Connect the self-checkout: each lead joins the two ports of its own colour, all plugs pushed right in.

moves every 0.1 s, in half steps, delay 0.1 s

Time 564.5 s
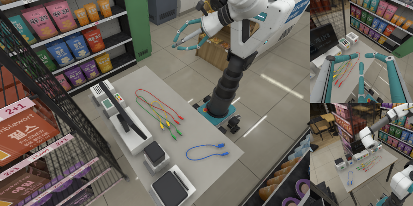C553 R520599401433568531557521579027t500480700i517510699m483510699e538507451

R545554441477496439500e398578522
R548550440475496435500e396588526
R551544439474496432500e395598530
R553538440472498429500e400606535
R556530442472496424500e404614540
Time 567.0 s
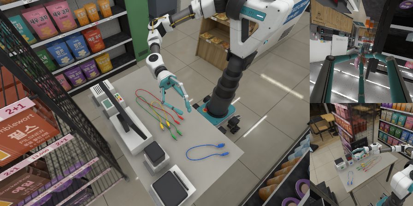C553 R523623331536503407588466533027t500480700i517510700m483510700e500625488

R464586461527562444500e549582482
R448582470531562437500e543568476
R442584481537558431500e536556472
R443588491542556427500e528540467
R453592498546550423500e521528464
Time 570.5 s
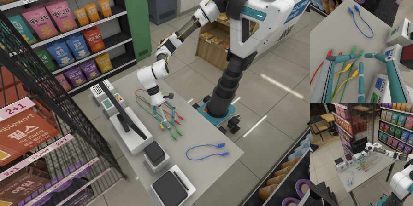C553 R510682347535582454421500439025t500481699i516509699m484509699e512643466

R509546473499496502500i501500500
R510544474
R516542477
R520542477
R520540477
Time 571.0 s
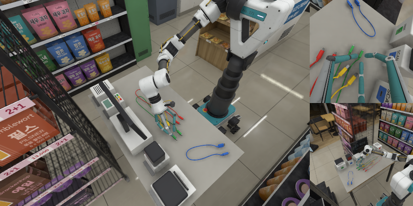C553 R511691342535582455422499437025t500481699i517509700m484509699e515645462

R518532480
R512522486t500503500i497499500m502499500
R508512493t500503499i495498499m504498499
R506510497t500508498i490495497m508495498
R504508498t500511497i486492495m511492496
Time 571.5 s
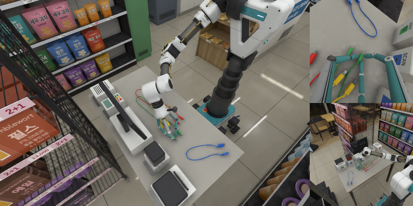C553 R514697339535582455422499437016t500484699i513507699m490507698e518647459

R503506499t500507498i492495497m506495498
R503506499t500508497i494495497m506494497
R503508499t500510497i495494498m507494497
R503508499m507493497
R504510498m506493497
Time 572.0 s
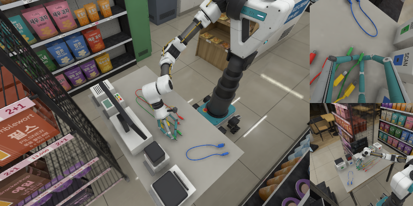C553 R514698339535582455422499437006t500488698i506505697m495505696e518647459

Ri495493497m505493497
hold
hold
Rt500517494i487488493m512488494e488490505
Rt500524490i479483488m520483488e470470513
Ri479483488m521482488e451450518
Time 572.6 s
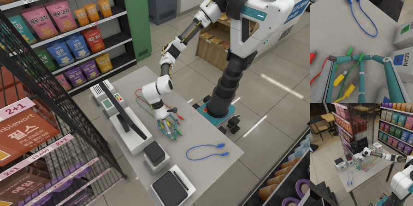C553 R514698339535582455422499437005t500488698i506505696m496505696e518647459

Rt500524491i478482488m522481488e443434518
Rt500524491m521481488e443426516
Re445422512
Re449420505
Re453418501
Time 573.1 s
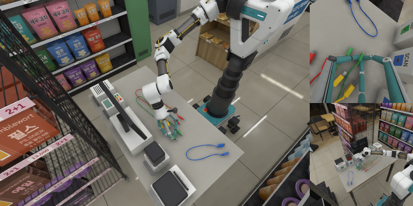C553 R514698339535582455422499437003t500488697i505504696m497504696e508635462

R503506499i479481488m520480488e461418496
R503500499e471436498
R504488500e480456498
R509468492501506498500
R517444482498516496500
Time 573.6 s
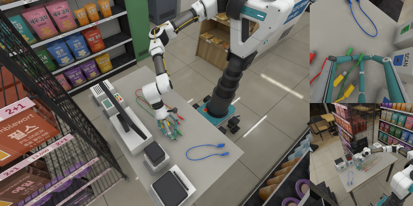C553 R514698339535582455422499437003t500488697i505504696m496504696e500621461

R524438474496534491500t500519493i488485493m512484492
R528448470494550483500t500517494i490486494m510485493
R530466471492562474500t500519493
R529476468489568471500
R528484470487570467500
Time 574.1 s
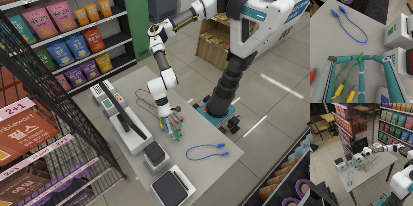C553 R518689334530578446410504457004t500487698i505503697m496503696e499620464

R530488471484568463500
R530492471483566461500t500521492i489485493m511484493
R528494472480566459500i491486494m509485494
R526496471479564456500
R527498469477562455500t500523491i488484492m513483492
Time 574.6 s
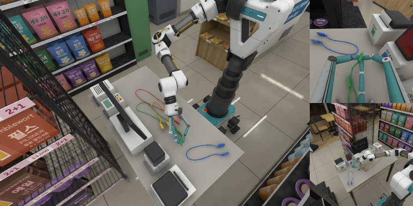C553 R522686327518566428403526500004t500487698i505503697m496504696e505635471

R527500469476560454500t500526489i484483490m516481489e600618514
R527502469474558453500t500529487i481481488m519479487e618618507
R525504468471554449500t500527489m518479488e635618501
R526504466470552448500t500526490i482481489e672624490
R525508468468550447500e708622474
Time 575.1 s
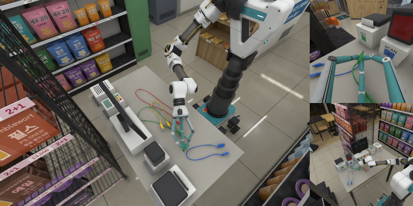C553 R526685320505550413423557529003t500488698i505503697m496504696e525658473

R526508466468548447500e738606458
R522514466466546446500e728578451
R521514464464542445500i474485486m525484486e697548449
R520516461463540444500e668524448
R523514456459536442500e648506442
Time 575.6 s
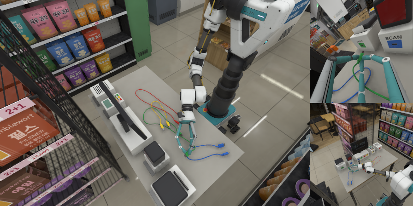C553 R529685312491530405460586531003t500488698i505504697m497504696e566677466

R524518445459532442500e627492430
R523522435459528447500e597482422
R510528430470520460500t500519493i482487490m518487491
R497530432t500517494i484488492m516488492
R491522451
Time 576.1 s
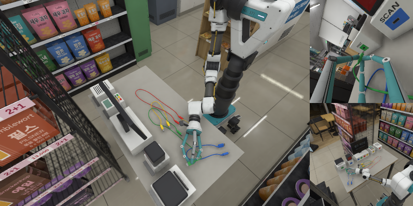C553 R532688301479510403501600510003t500489698i505505697m497505696e588676453

R494512471
R497504489500502500500
hold
hold
hold
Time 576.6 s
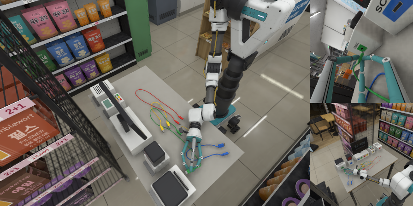C553 R531691294477508403505600507004t500488698i505505697m497505697e587674446

hold
hold
R495494493498500499500t500520493i480486490m519486490
R489490487t500522491i477485487m522484488
R486490480499502497500t500523491
R488492481i476485487m523484488e496490475
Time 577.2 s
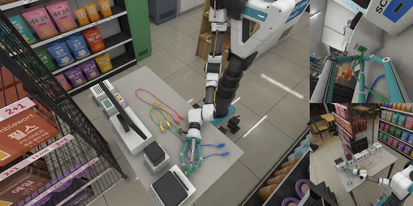C553 R530690293477507403506600506003t500489698i505505697m497505697e587673446

R496496479e500490475
R503498479500500500500e499490477
R507498476e500488475
R508496477500498500500
R503498483500492500500
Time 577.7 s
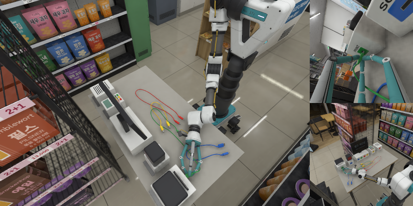C553 R529690289476507403506600506003t500489698i505505697m497505697e586671441

R496496491500482500500
R488496498499476502500
R482498503500474500500t500526489i473482484m527481484e364496537
R478500506500478500500t500529487i469479481m531479481e374488532
R477502508500484500500t500532485i466477478m535477477
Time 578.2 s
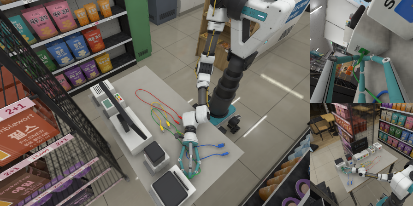C553 R528690288488507401506600506003t500489698i504505697m496505697e572671444

R481502505
R485502503
Rm535477478
hold
hold
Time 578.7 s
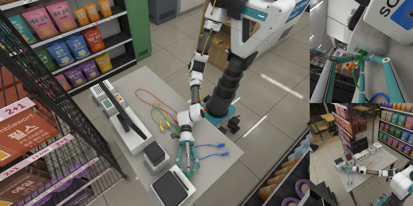C553 R527690289493507400505600506003t500490697i503505696m496505697e559670447

R488502500t500537482i461474473m540474472
R484504500t500541479i456472468m545471467
R482504499t500542478i455471467m546470466
R481504496i455471466
R481502494
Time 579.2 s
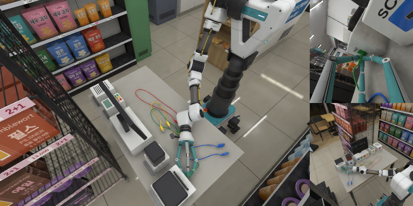C553 R527690289494507400505600506002t500490697i503505696m497505697e558669447

R479502493m546470465
R481504496
R483506502503502499500
R484508500
R485508498
R487508495
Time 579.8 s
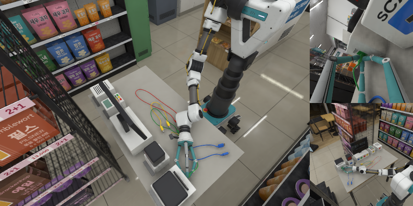C553 R526690288494507400505600506002t500490697i503505696m496505697e556668447

R488504493
R487502495
R485502498
hold
hold
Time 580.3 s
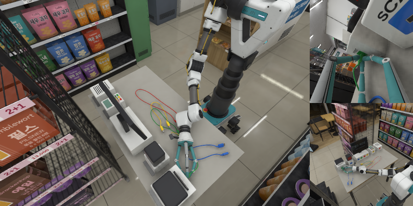C553 R526690288494507400505600507002t500490697i503505696m496505697e556668447

hold
R488502500
R489504503
R485504503
R483504502
R482502499
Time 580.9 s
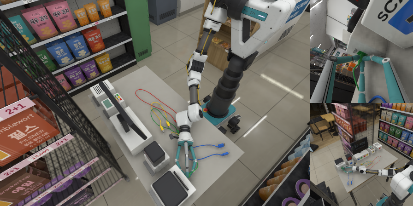C553 R526690288494507400505600507002t500490697i503505696m496505697e557669447

R483500497
R482502495
R483504493
R482506495
R481506496
hold
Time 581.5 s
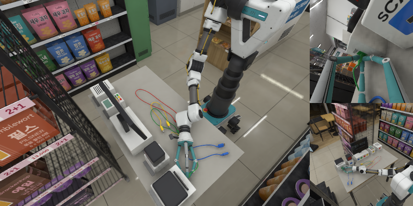C553 R526690288494507400505600507002t500490697i503505696m496505697e556668447

R481504496
hold
hold
R491502500i456471467m545471466
R500500504t500531486i467478479m534477478
R501500505t500507497i494493496m507493495
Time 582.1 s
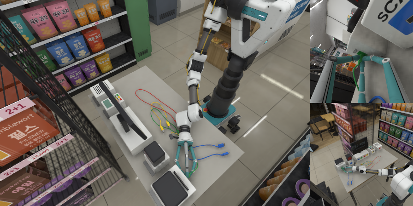C553 R526690288494507400505600507002t500490697i503505696m496505697e556668447

R505500507t500489502i514505502m486504502
R506500510t500487503i516506503m484506503
R511496518t500488502i515506503m485506503
R516492537t500496501m491504502
R519482555i506502501m495503501
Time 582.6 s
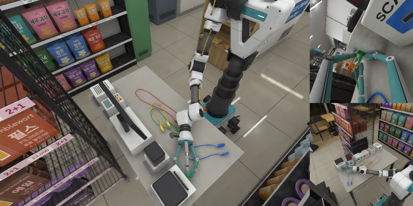C553 R526690290493508401505600507033t500476700i518511699m481511699e560670448

R531462559t500502500i501501500
R541438553
R549424544i499500500m499500500
R552416539i499499500m500499500
R552416539m500499499
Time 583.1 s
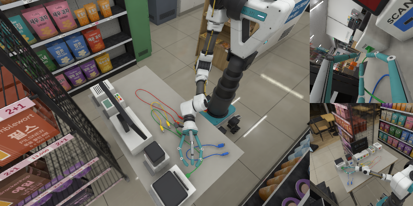C553 R533681300493508401505600507035t500477700i520512699m478513700e573676456

R549418535m502499499
R535440527
hold
hold
Rm501500500
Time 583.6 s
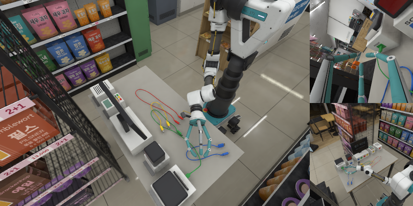C553 R540669306493508401505600508034t500477700i520511699m479512699e587677458

hold
hold
B501504500
B504512500
B506521500
B506521500
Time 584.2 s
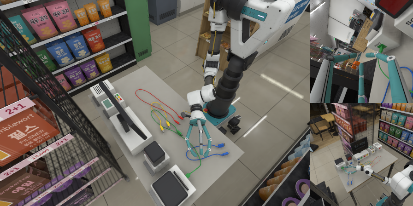C553 R540668305493507401505600507033t500477700i520511699m480512699e588677456

B503512500
hold
hold
hold
hold
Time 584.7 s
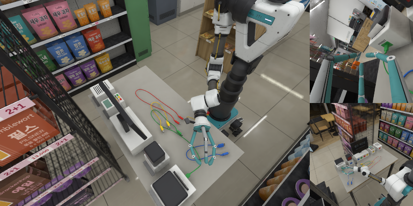C553 R543669298493508401505600508033t500477700i520511699m480512699e590677451

hold
hold
R505496499t500501500 B500500500
R512484502503492506500
R520472509505484515500t500512497i486492496m513492496
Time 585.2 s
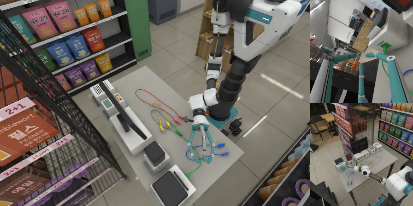C553 R542668299493508401505600507033t500478700i520511699m480512699e589677451

R523470513508470530500t500503500i498499500m501499500
R524482511510458543500t500505499i495497499m505497499
R517492510509450553500t500496501i504503502m497502502
R514500508505448556500
R513504510502446557500i503502501
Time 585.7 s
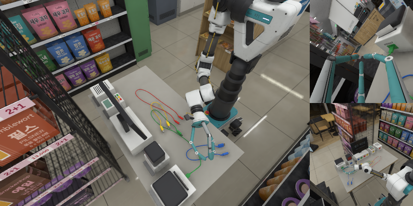C553 R547665301510513401483598511019t500484699i513508698m486508698e570677456

R511506509500446557500
R509506508496446560500m499500500
R510506506494448559500
R511504504491448560500
R514504503491448560500
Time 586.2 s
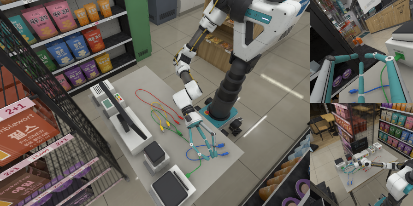C553 R551667303537522410445583497025t500481699i516510699m484509699e534662459

R514504503489448560500
R515504502487446559500
R515502502486446557500
R516502500486446557500
R518504501486446557500
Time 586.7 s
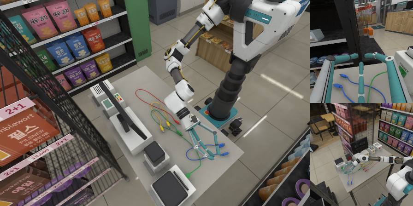C553 R555669304556534424422554468025t500481699i516510699m484509699e521648451

R518504501486444557500
R518504501487442555500
R518506501488442553500
R519506499489442551500
R519506499489440551500
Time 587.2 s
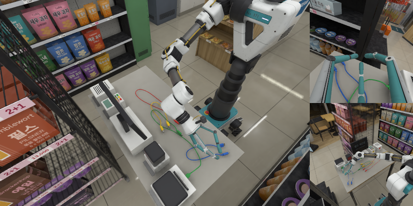C553 R558671306565551443427520435025t500481699i516510699m484509699e518638439

R521506500490438550500
R521508500492436546500
R523510499496434544500
R526512499499434543500
R529512498502432540500
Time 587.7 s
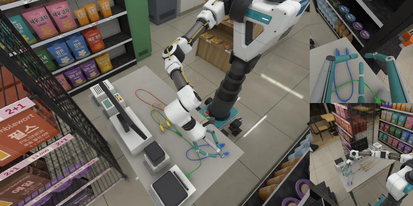C553 R562675307564569467458496409025t500481699i516510699m484509699e520627423

R531516499506432538500
R532522500511430534500
R537530500514432531500
R541538505515446522500
R542542508510464515500
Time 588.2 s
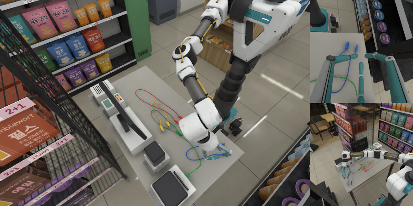C553 R566680309554584498506494400025t500481699i516510699m484509699e533614403

R530532508505482507500
hold
hold
hold
hold
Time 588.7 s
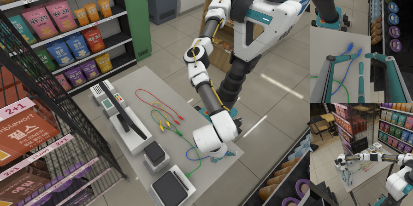C553 R571686311547587511522500402025t500481699i516510699m484509699e543612395

hold
hold
R502498504
R501500505
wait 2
R501498503
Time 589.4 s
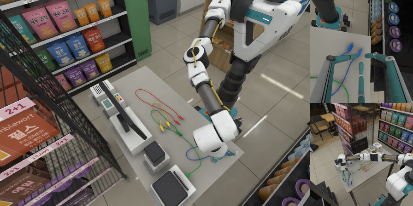C553 R571686311547588510522500402025t500481699i516510699m484509699e542613396

hold
hold
R512520507498496499500e505504499
R524542511496492500500e506520501
R532556513e510528503
R530554512497494501500
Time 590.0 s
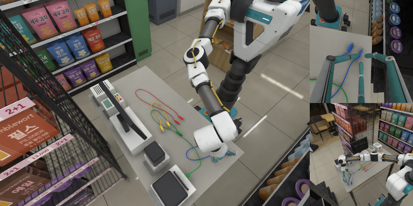C553 R573690312547587511524499403025t500481699i516510699m484509699e542614396

R523538508
R518526505t500502500i498498500m502499500
R510514503i497498499m503498499
R505508503t500506498i491495497m508495497
R503506502t500510497i487492495m512493496
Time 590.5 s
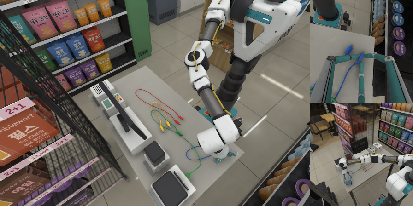C553 R577697313547588511526498403019t500483699i514508699m488507698e544618397

R502504501t500507498i492495497m507496498
R502504501i497497499
R503504502i497497499m503497499
R503506502t500507498i495495498m505496498
R503506502t500508498i493494498m506495498
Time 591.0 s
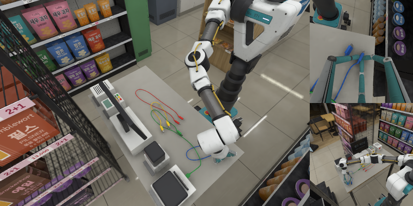C553 R577698313547588511526498403007t500487698i506505697m494505696e544618397

Rt500509498i492493497m507494498
Rt500509497
Rt500510497i492493496m507493497
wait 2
R503496502t500516494i484487492m515488492
R501484503500502500500t500523491i475483487m523483487
R492462507498508499500t500524490i475482486m524483486
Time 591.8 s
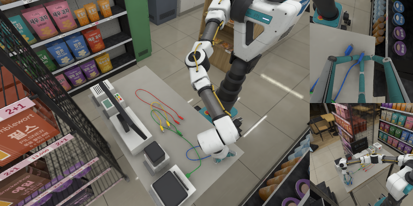C553 R577698313547588511526498403004t500488697i504505696m496505696e545618397

R478444510494516499500t500525490
R465444517488534498500m524483486
R458454522481552496500e384530611
R458468525480566491500
R462476527480570486500
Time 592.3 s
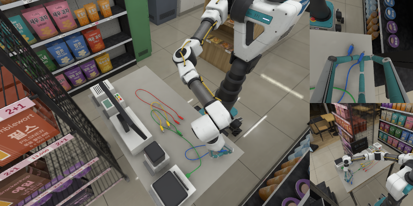C553 R571689314548588496507491401003t500488697i504504696m496504696e531621407

R466482524481572480500
R468486523483572477500
R468490521485570473500
R469494519487570470500
R470496517488568465500
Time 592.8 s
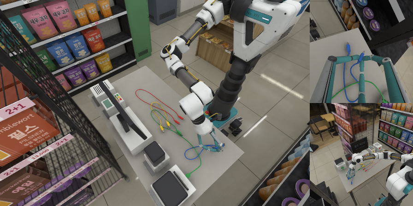C553 R564686317549578461457483411003t500488697i504504696m496504696e517632434

R471498518487566463500i476481486m524482486
R471498518489564459500
R470500515490562457500
R470500515492560454500e536566590
R471502514491560451500e544566585
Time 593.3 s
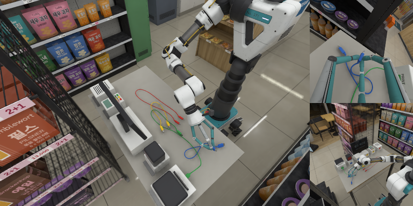C553 R557685318544562435420494440003t500488697i504504696m496504696e519647455

R469502514492558449500e554566579
R471502514491556447500
R470502513492552445500
R471502514493550443500
R470504513491550442500
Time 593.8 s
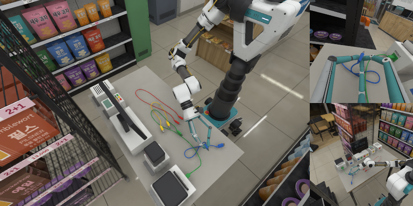C553 R550684320535544417407524474003t500488697i504504696m496504696e530660470

R468504512492548440500t500524491i477480486
R468506512492546440500
R466504511492544438500
R466506511492544438500
R465504510491542435500
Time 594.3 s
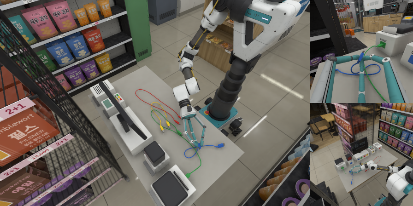C553 R543684321521528406420560500003t500488698i504504696m496504696e546670478

R464506511491540435500
R462506510491538435500
R458506508489538434500m523481486
R456506509489536434500
R448508510488536433500
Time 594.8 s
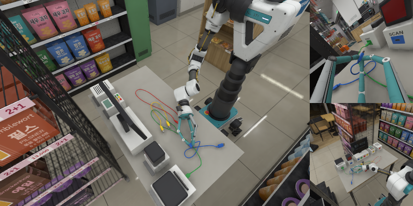C553 R534684323505516401457589512003t500488698i504504696m496504696e565677479

R441510510488534433500
R424514508487530438500
R409518506489526447500e500500475
R407522498492518466500e461494480
R417524492e442490485
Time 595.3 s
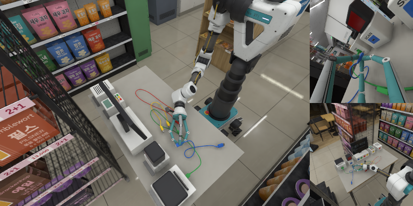C553 R518686324490508401500600508003t500488698i504504696m496504696e577680474

R445518492i477479485
hold
hold
hold
Rt500525490i475484486m525484486
